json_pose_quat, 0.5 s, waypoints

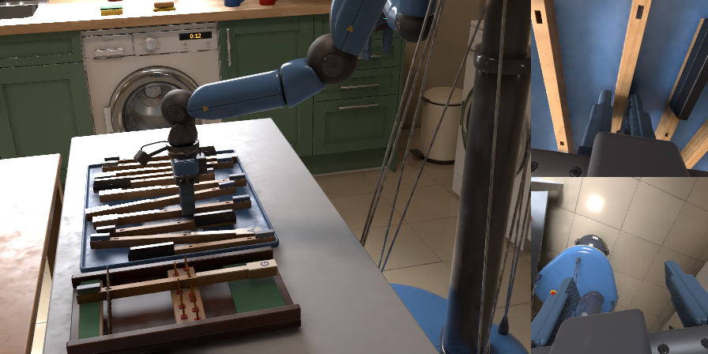R 221 -519 175, 0 0 -100, -48 -88 0, 94. L 503 318 28, 0 0 -100, -51 86 0, 19. Base. Camera -27 1421 658, 28 -86 -42, -96 -29 -2
{"right": {"position": [0.221, -0.519, 0.175], "rotation": [0.001, -0.969, 0.245, 0.000], "gripper": 0.094}, "left": {"position": [0.503, 0.318, 0.028], "rotation": [0.001, -0.264, 0.964, -0.001], "gripper": 0.019}, "base": [0.000, 0.000, 0.000]}

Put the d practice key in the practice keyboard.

{"left": {"position": [0.503, 0.318, 0.029], "gripper": 0.000}}
